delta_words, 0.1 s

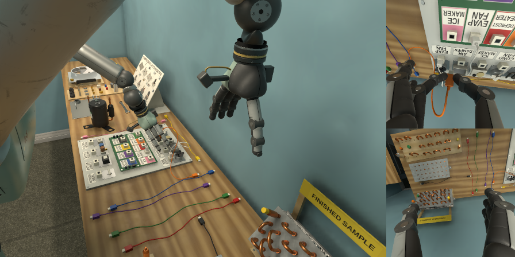R 109 285 467, 0 100 0, -38 0 93, 126, tips 0 -75 145, 23 74 147, 0 74 147, -23 74 147. L -134 678 997, 40 91 11, -41 7 91, 9, tips 0 13 143, 23 -77 146, 0 -13 146, -23 -77 145. Base. Camera 807, 3 53 85, 100 -5 0

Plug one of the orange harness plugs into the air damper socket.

R right 1 down 1 away 1 L left 16 up 6 near 31 tipnear 7 tipleft 13 close 9t500467478i500500500m500551457r500500500 B500500500
